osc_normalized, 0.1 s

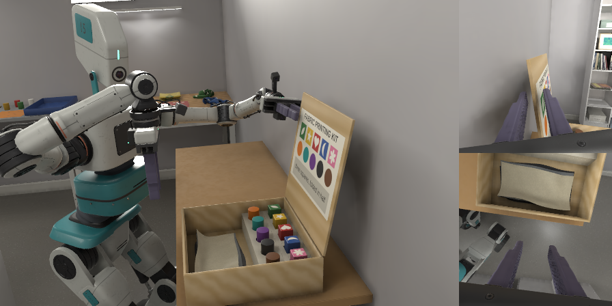R 394 -285 247, 0 0 -100, 49 -87 0, 46. L 682 68 357, 63 -78 -3, -76 -62 17, 29. Base. Camera 915 -1036 642, -37 87 -33, 93 37 -5

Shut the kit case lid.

[0.000, 0.000, 0.000, 0.000, 0.000, 0.000, 0.28, -0.005, -0.004, -0.001, 0.000, 0.000, 0.000, 0.73, 0.000, 0.000, 0.000]
